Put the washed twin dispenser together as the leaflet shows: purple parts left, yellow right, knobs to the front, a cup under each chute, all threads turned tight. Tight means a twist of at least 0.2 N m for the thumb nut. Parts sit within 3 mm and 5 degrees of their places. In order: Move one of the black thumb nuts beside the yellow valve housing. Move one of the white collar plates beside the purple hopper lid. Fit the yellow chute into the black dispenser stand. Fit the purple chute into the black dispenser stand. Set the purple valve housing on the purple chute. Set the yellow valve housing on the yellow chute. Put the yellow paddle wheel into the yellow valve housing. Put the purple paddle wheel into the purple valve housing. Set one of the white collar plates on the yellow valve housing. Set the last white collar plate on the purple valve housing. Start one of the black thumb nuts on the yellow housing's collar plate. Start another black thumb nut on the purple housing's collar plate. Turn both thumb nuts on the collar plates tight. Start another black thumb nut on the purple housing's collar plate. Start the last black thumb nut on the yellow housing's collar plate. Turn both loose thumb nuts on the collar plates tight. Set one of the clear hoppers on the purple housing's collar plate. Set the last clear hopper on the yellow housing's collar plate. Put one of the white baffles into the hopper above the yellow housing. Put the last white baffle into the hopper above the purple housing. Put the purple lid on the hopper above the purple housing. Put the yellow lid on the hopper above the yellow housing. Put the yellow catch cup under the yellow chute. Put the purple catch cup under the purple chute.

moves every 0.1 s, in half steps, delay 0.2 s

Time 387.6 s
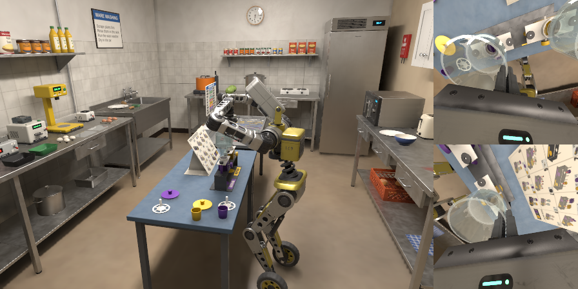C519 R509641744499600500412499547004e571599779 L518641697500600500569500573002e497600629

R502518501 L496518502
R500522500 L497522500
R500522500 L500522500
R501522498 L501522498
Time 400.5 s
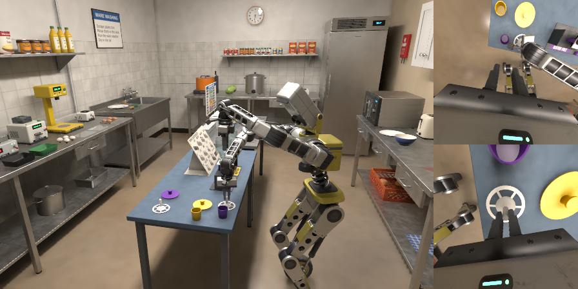C519 R511712616499600500400499496013e547631673 L509626589500600500524500597026e563598550

R500480500
R502456504
R509428515
R516406525
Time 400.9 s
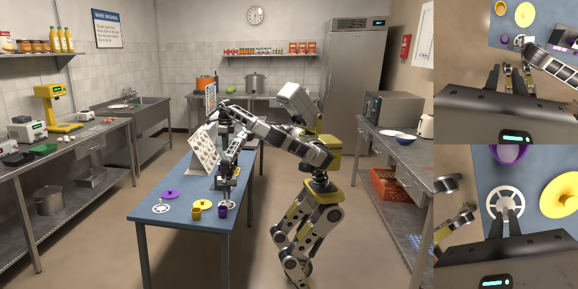C519 R512708616499600500400499496013e547628674 L509626589500600500524500597026e563598550

R519388531
R521382532500500497500
R521380532
R520378529e525432533
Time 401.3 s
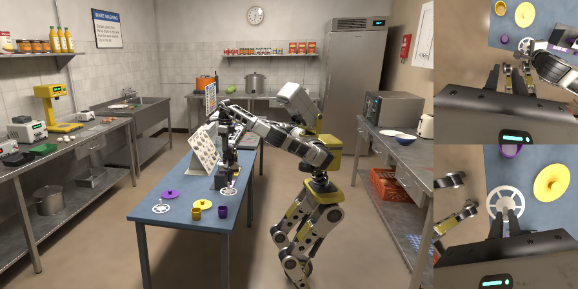C519 R515685622499600500400499496013e549614684 L509626589500600500524500597026e563598550

R519378525
R518376522
R517376521
R514376518
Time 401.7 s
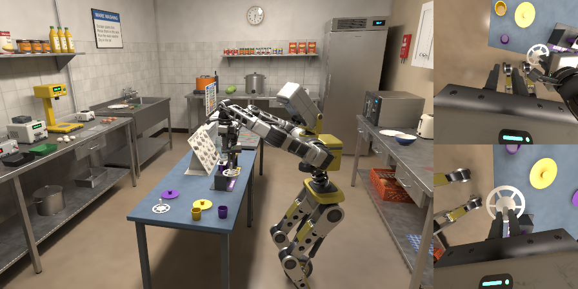C519 R520658628500600500400500496013e555600691 L509626589500600500524500597026e563598550

R513378516
R513380513
R511392509
R509408505e528462474
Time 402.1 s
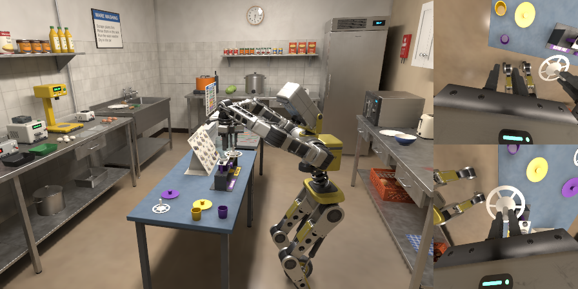C519 R523631631500600500400500496013e561590691 L509626589500600500524500597026e563598550

R506434502e527464473
R503456500e518476481
R500478500
hold
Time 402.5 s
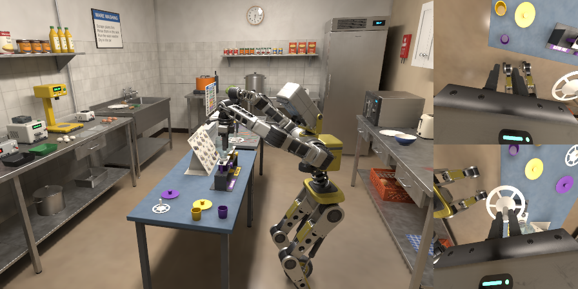C519 R524615632500600500400500496013e566583686 L510626589500600500524500597026e563598550

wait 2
B500500499
B500500492
B500500480
R500500503 L500500503 B500500465
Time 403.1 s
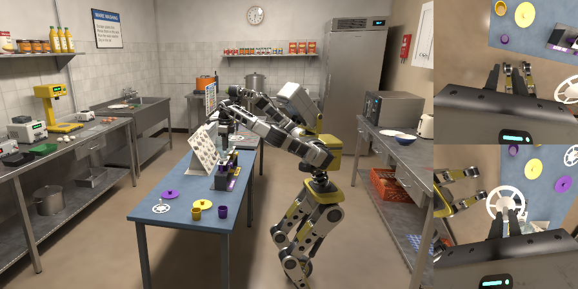C519 R524614632500600500400500496013e567583687 L509626590500600500524500597026e563598550

B500500452
L499500504 B500500441
B500500434
R500500503 B500500429
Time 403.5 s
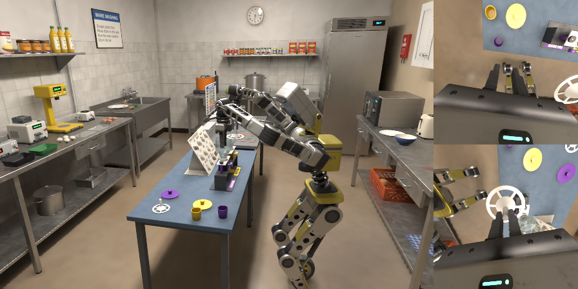C519 R525614646500600500400500508013e576583696 L506626605500600500535500593026e553598561

B500500428
B500500430
B500500435
B500500443
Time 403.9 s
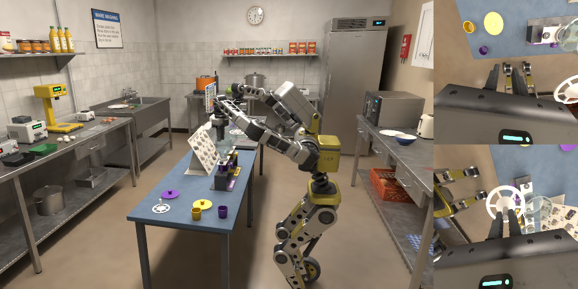C519 R532615669500600500404500529013e592583707 L504626634500600500555500584026e540598581

B500500454
R500500497 B500500467
L500500497 B500500481
B502500492
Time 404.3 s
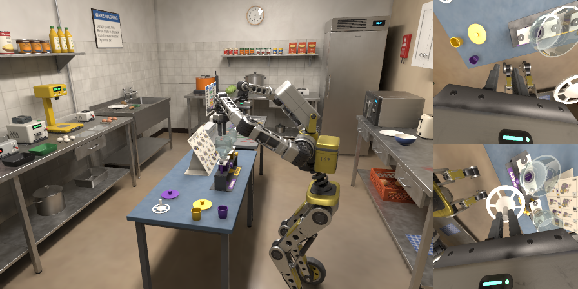C519 R540615686500600499410500544013e604583713 L507626655500600500568500574026e535598595

R498498496 L498500496 B511500491
L498500499 B525500482
R496502505 B539499471
B549498463
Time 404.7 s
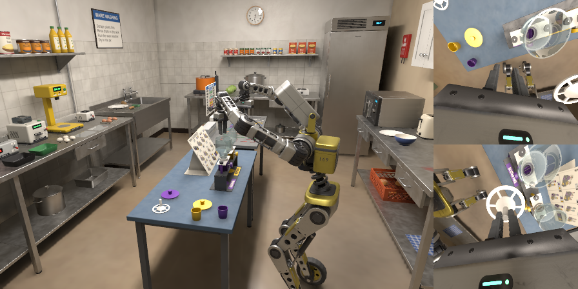C519 R540614689500600500412500548013e603582716 L506626660500600500570500571026e529598601

L499502504 B556498458
B559498456
R499500502 B557498456
B552498460
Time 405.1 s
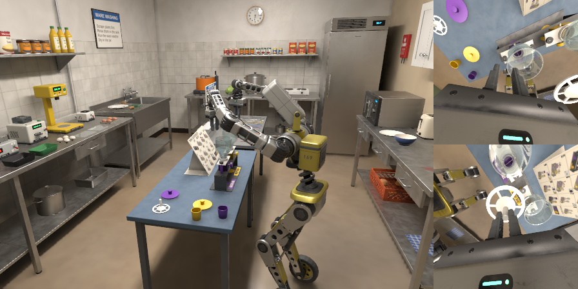C519 R529614712500600500418500558013e594583731 L491626687500600500578500562026e506598627

B543498467
B531499476
B517499486
R502498494 L502498494
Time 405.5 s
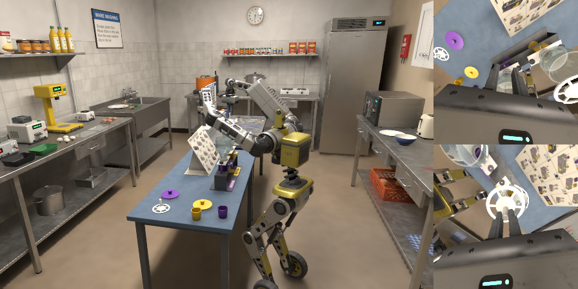C519 R520615735500600499425501567013e588583745 L480626715500600500585500553026e490598650

hold
hold
hold
hold
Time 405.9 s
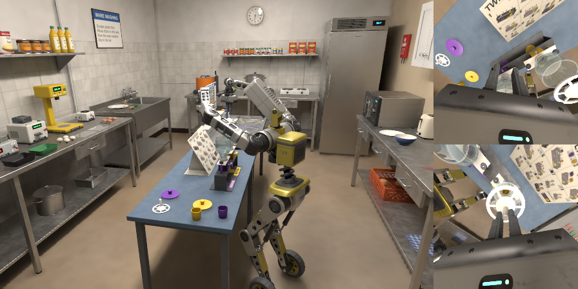C519 R520614737500600500426500568013e588583746 L480626717500600500586500552026e489598651

hold
hold
R500516500500492500500 L493510487500496500500
R502532501500484500500 L482524471500492500500
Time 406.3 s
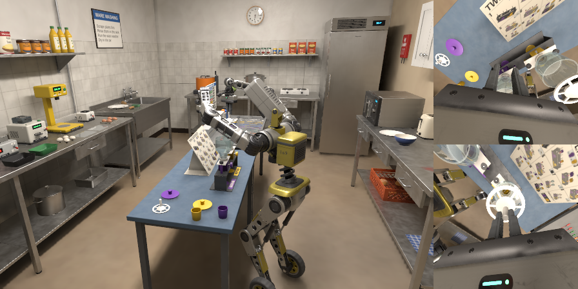C519 R520614738500600500426500568013e588583746 L479626717500600500586500552026e489598651

R502544504500474500500 L469540450500488500500
R501548506500466500500 L460552435500484500500
R499542504500472500500 L454560423500480500500e465530416
R499530504500482500500 L449564416500478500500e471532411
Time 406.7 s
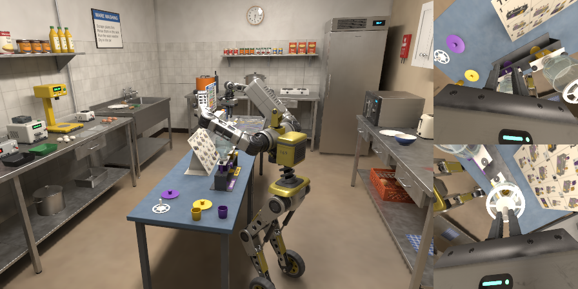C519 R520623738500600500415500553013e589586751 L473634707500600500581500559026e482603640

R502514501 L449564413500478500500e478536411
R500504500500498500500 L450564415500476500520e485538416
R500500500 L449564416498476499500e491538421
L449562416498476499500e498538422
